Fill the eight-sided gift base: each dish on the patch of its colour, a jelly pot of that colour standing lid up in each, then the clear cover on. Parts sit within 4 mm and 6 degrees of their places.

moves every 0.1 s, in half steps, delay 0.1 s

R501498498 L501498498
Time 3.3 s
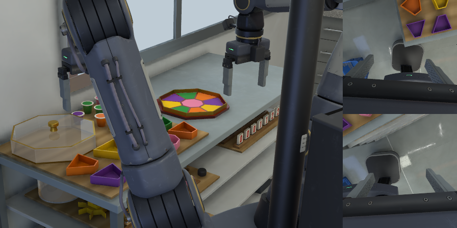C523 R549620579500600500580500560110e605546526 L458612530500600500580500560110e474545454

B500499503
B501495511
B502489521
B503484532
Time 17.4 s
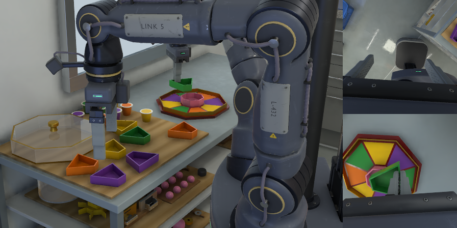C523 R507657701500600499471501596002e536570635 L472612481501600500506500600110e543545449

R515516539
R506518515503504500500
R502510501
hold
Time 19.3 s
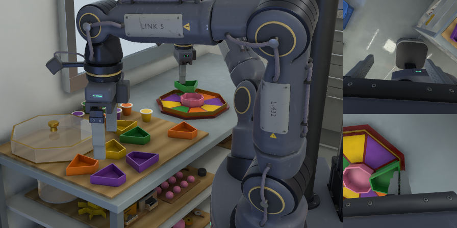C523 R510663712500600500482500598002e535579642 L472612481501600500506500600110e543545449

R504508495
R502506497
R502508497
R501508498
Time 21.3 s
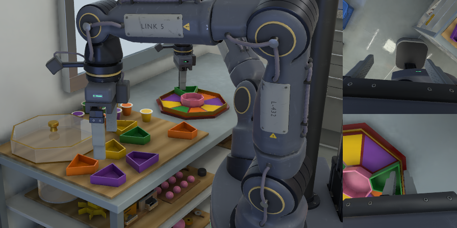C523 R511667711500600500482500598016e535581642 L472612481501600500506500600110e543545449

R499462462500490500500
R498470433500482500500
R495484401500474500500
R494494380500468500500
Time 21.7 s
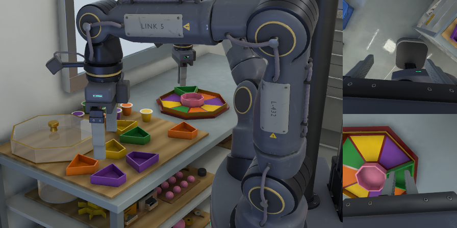C523 R510661700500600500472500596019e537572636 L472612480501600500506500600110e543545449

R494496370500466500500
R494496370500466500500
R493498368500466500500
R494498367498466499500
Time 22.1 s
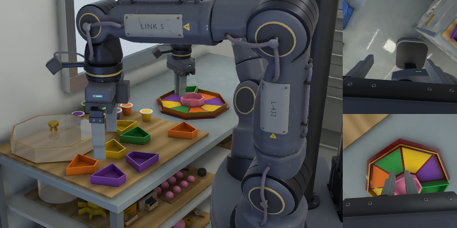C523 R508661672500600501448499585019e544557622 L472612480501600500506500600110e543545449

R495498368498466499500
R494498367497464500500
R493498374499466502500
R495500385500470500500
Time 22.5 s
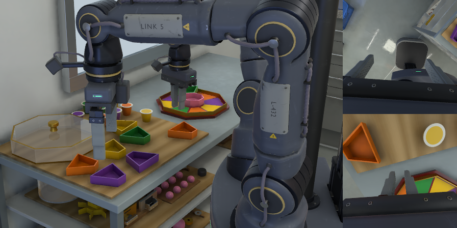C523 R507661643500600500427500569019e552549611 L472612480501600500506500600110e543545449

R497502409498476499500
R498506440498484499500
R500514467
R501516488
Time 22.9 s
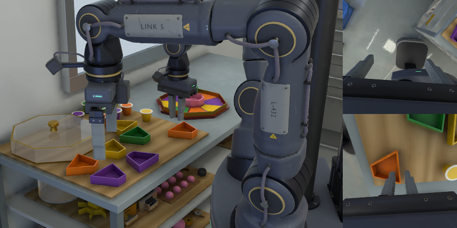C523 R506662626500600501417500556019e557547607 L472612480501600500506500600110e543545449

R500508497499500502500
hold
R503498500
hold
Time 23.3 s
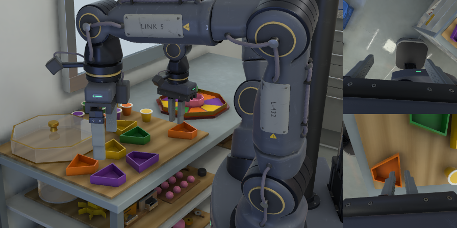C523 R505664625500600500417500556019e555547607 L472612480501600500506500600110e543545449

hold
hold
R503500502
hold
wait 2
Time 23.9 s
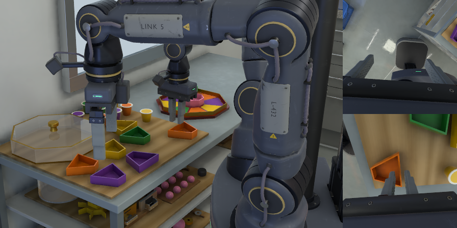C523 R506664626500600500417500556019e555547607 L472612480501600500506500600110e543545449

R501504498
R501510498
R503516500
R503520500
R503518500
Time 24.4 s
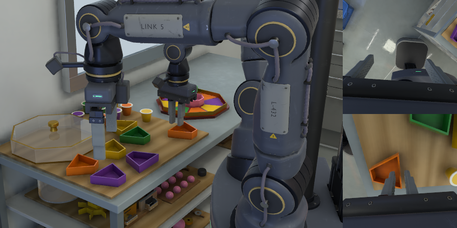C523 R506666626500600500417500556019e554548608 L472612480501600500506500600110e543545449

R502510501500500500481
R502504501
hold
hold
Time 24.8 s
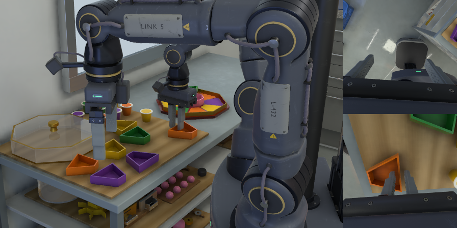C523 R506669626500600500417500556019e551549610 L472612480501600500506500600110e543545449

hold
R501498498
R501496498
R504486505500504500500
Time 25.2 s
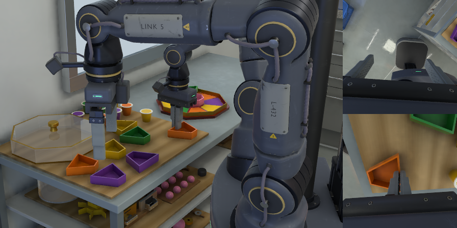C523 R506669626500600500417500556002e551549610 L472612480501600500506500600110e543545449

R508472516500510500500
R518454542500524500500
R528446569500538500500
R535462595500552500500
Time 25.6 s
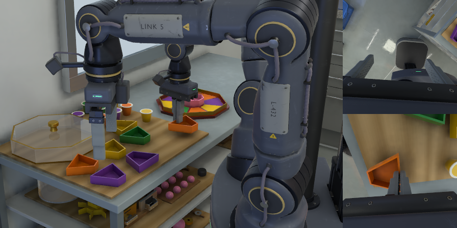C523 R507663631500600500423500564002e555547607 L472612480501600500506500600110e543545449

R542482613500560500500
R544496620500564500500
R544500620501566498500
R546500618501566498500
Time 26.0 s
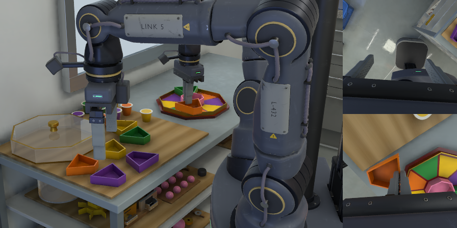C523 R515658654499600499457501590002e554548610 L472612480501600500506500600110e543545449

R546498621501566498500
R544498617503564500500e475538556
R542500616502564501500
R544500614502564501500
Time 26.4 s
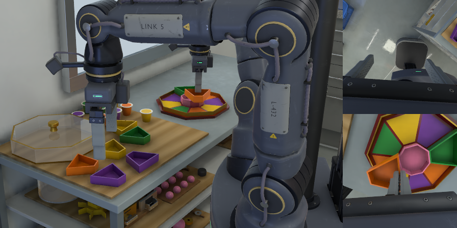C523 R525658681500600500506500600002e547555620 L472612480501600500506500600110e543545449

R541500607501560498500
R534500587501548498500
R524504561502534501500
R514510534502520501500
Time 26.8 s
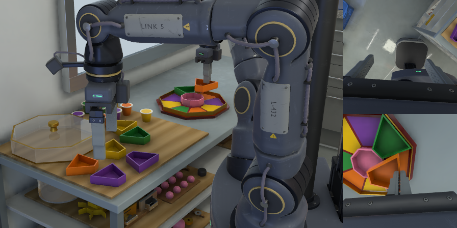C523 R532658702501600499545501589002e543567634 L472612481501600500506500600110e543545449

R507514513
R502508501
hold
hold
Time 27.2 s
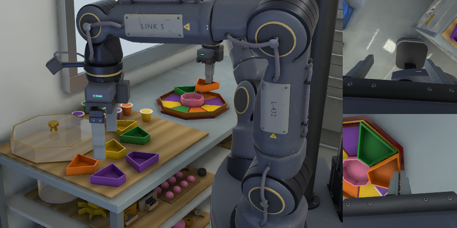C523 R535661709500600499556500583002e542571638 L472612480501600500506500600110e543545449

R501498498
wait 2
R502496497
R501496496
hold
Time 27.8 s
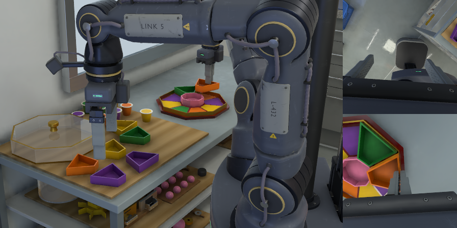C523 R535661709500600500556500583002e542571638 L472612481501600500506500600110e543545449

hold
hold
R502500497502502501500
R504504495
R505506496
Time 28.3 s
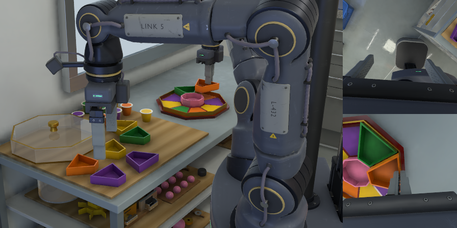C523 R535662708500600500556500583002e542571637 L472612481501600500506500600110e543545449

R504508498
R501510496
R499508494
R499508494
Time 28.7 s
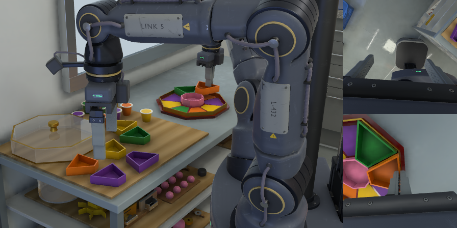C523 R535664708500600500556500583002e542571638 L472612481501600500506500600110e543545449

R500508497
R501508498
R501508498
R502508497
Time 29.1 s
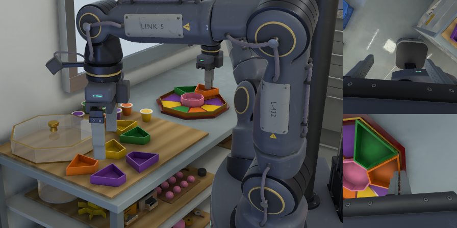C523 R535666708500600500556500583002e542572638 L472612481501600500506500600110e543545449

R502508497
R501506498
R501502498
hold
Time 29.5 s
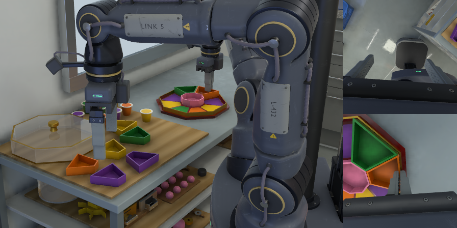C523 R535668708500600500556500583002e541573639 L472612481501600500506500600110e543545449

hold
R502498497500500500514
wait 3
R501498498
hold
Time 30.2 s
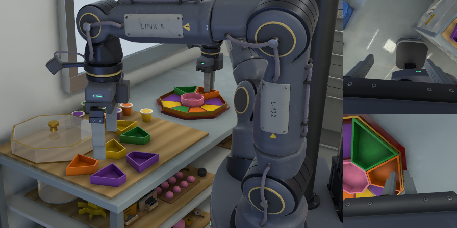C523 R535668708500600500556500583016e541573639 L472612481501600500506500600110e543545449

R501490498
R501476496
R492466484
R481464463500496500503
R465470438500492500500
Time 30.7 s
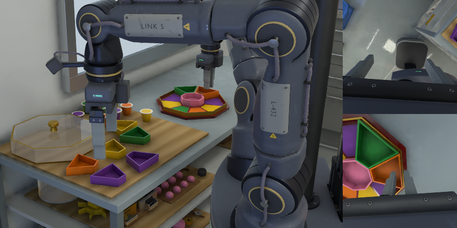C523 R534664707500600500556500583016e542571637 L472612481501600500506500600110e543545449

R448484410500490500500
R436494393500488500500
R432496385500488500500
R430496381500488500500
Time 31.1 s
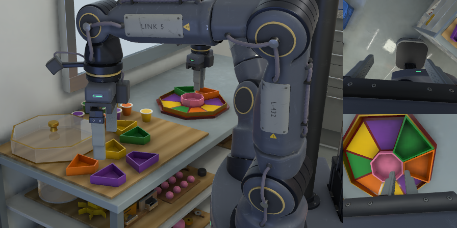C523 R523661689500600500550500587019e542560626 L472612480501600500506500600110e543545449

R430498381500486500500
R430498381498486499500
R430498381498486499500
R429498382499488502500
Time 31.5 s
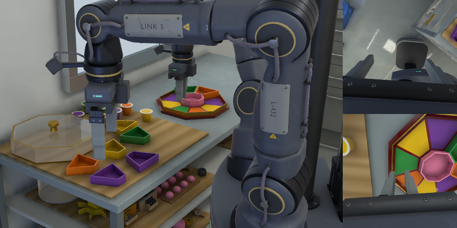C523 R508661663500600501541499591019e544552615 L472612480501600500506500600110e543545449

R434498386499488502500
R434498386500486500500
R432498385500486500500
R432498385497488500500
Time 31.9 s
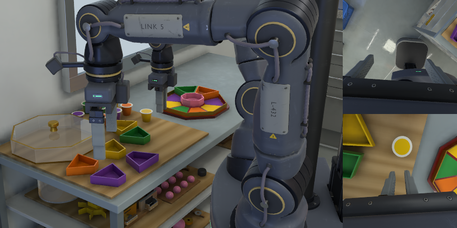C523 R492661637500600501532499595019e544550610 L472612480501600500506500600110e543545449

R434498386497488500500
R439500395500488500500
R452502418500492500500
R465506440499494502500
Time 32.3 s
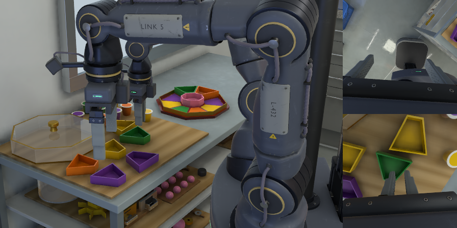C523 R477661613500600501523499597019e536550606 L472612480501600500506500600110e543545449

R485514473
R494514491
R501508498
hold
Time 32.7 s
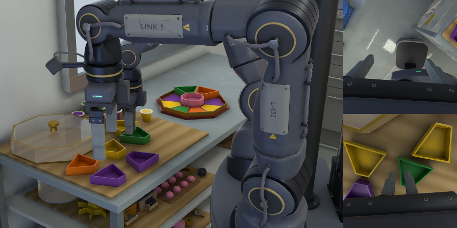C523 R472663605500600500520500598019e530552605 L472612480501600500506500600110e543545449

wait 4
R502498501
hold
hold
hold
R503504500
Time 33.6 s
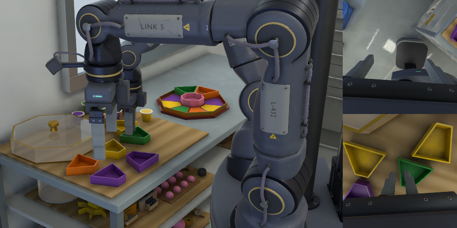C523 R472664605500600500520500598019e530552605 L472612480501600500506500600110e543545449

R502510501
R502516501
R503520500
R503518500
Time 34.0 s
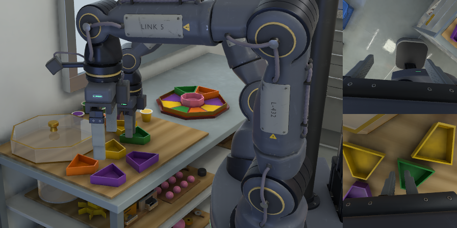C523 R472666605500600500520500598019e529553605 L472612480501600500506500600110e543545449

R503510500500500500481
R503504500
hold
R500500500
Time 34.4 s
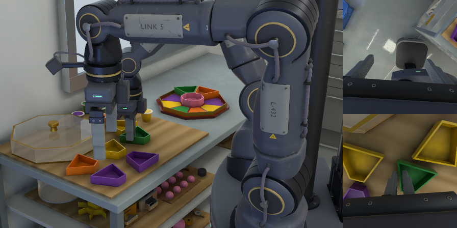C523 R473669605500600500520500598010e527553605 L472612480501600500506500600110e543545449

R500496500
R503486502500498500500
R508470509500492500500
R524450531500476500500
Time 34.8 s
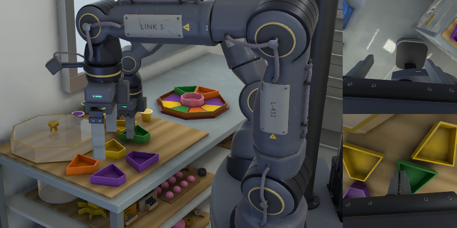C523 R473667606500600500519500598002e527553605 L472612480501600500506500600110e543545449

R540440553500460500500
R559454578500442500500
R571480595500428500500
R575496603500422500500
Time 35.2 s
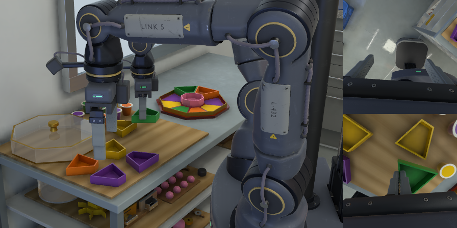C523 R482657619500600500484500599002e541550608 L472612480501600500506500600110e543545449

R577498607500418500500
R575498606501418498500
R577500604503420500500
R577500607502420501500
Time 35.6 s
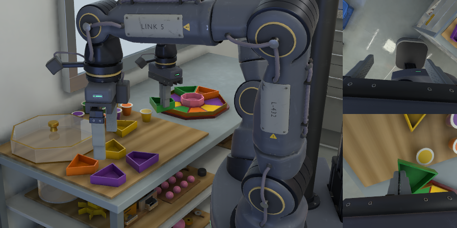C523 R499657643500600499430501572002e549549610 L472612480501600500506500600110e543545449

R573498599500424500500
R560504579500438500500
R545512560502452501500
R524518534503472500500
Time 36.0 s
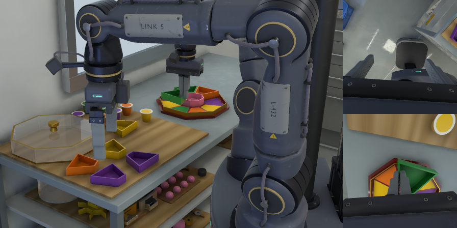C523 R513658663500600499404500529002e551551613 L472612480501600500506500600110e543545449

R510518510501488498500
R504512501
hold
hold
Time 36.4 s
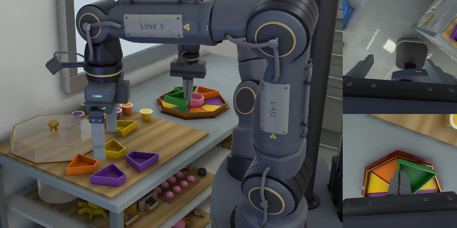C523 R515661666500600500402501520002e549552616 L472612480501600500506500600110e543545449

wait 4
R500498497
hold
hold
hold
R503500500
R503504500500500503500
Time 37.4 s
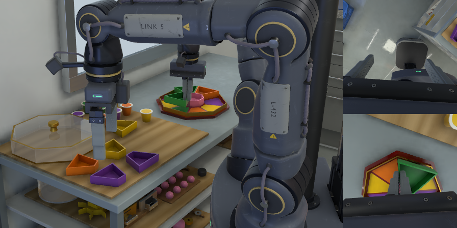C523 R514661666500600500402500520002e549552616 L472612480501600500506500600110e543545449

R501508498
R501510498
R503508500
R504508501
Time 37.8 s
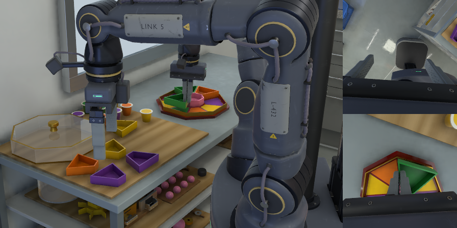C523 R514663666499600500402499520002e548553617 L472612480501600500506500600110e543545449

R504508501
R503510500
R503510500
R503508500
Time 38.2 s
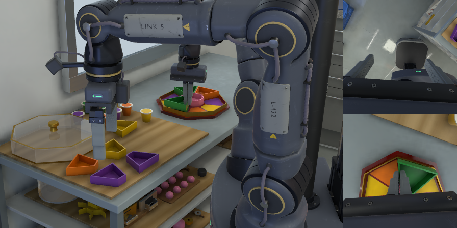C523 R515665666499600500402499520002e547554618 L472612480501600500506500600110e543545449

R501508498
R501508498
R501506498
hold
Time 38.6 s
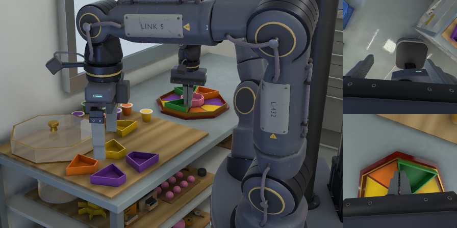C523 R515668666499600500402499520002e547555619 L472612480501600500506500600110e543545449

hold
hold
R501500498499500502514
hold
hold
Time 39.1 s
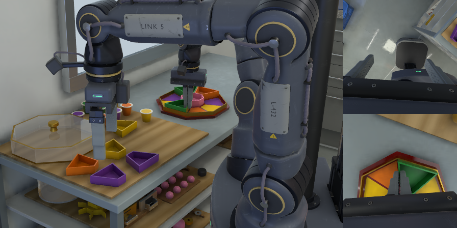C523 R515668666499600500402499520002e546555620 L472612480501600500506500600110e543545449

hold
hold
R501498498
R501490498
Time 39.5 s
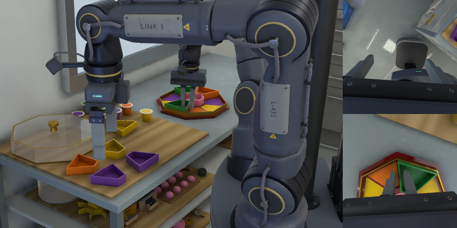C523 R515668666499600500402499520016e546555620 L472612480501600500506500600110e543545449

R500474497
R490464487500502500500
R472464468501506498503
R447472447501510498500
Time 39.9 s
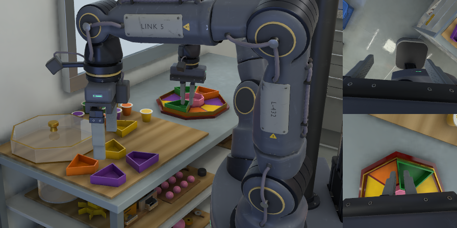C523 R514664665499600500402499521016e548553618 L472612480501600500506500600110e543545449

R423486426500514500500
R411496412500516500500
R405498407500516500500
R402498405500518500500
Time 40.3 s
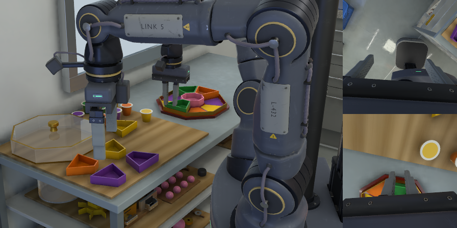C523 R498661650500600500405500530019e546551614 L472612480501600500506500600110e543545449

R403500406500518500500
R413500413500516500500
R428502430499512502500
R451506452499508502500
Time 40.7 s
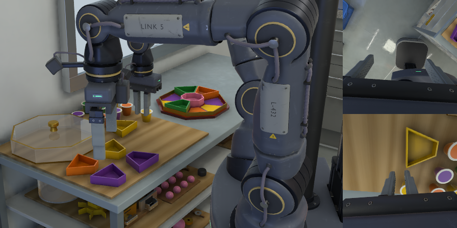C523 R477661630500600501409500542019e536553612 L472612480501600500506500600110e543545449

R477514475
R494516491500502500500
hold
hold
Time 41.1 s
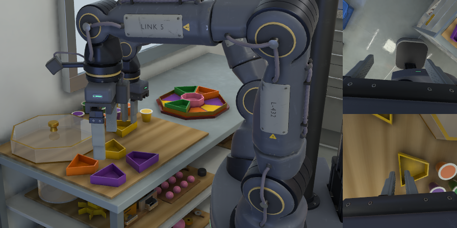C523 R470663623500600500411500546019e530555611 L472612480501600500506500600110e543545449

hold
hold
R500504500
R500508500
R503514500
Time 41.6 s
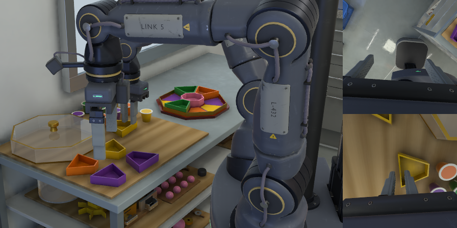C523 R470664623500600500411500546019e529555612 L472612480501600500506500600110e543545449

R503520500
R503518500
R501512498500500500481
hold
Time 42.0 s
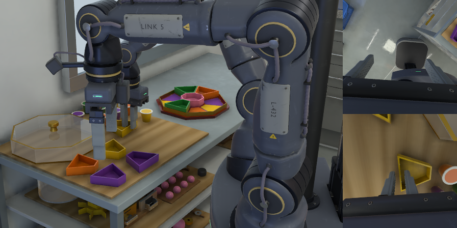C523 R470668624500600500411500546019e527557612 L472612480501600500506500600110e543545449

hold
R502498501
hold
hold
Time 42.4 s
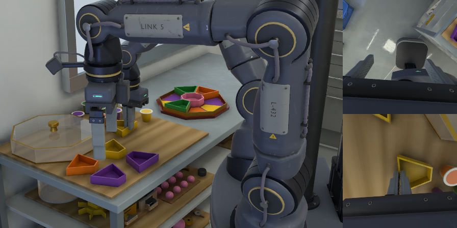C523 R470669624500600500411500546002e527557612 L472612480501600500506500600110e543545449

R501496498
R503484500
R508468503
R525450514500502500500
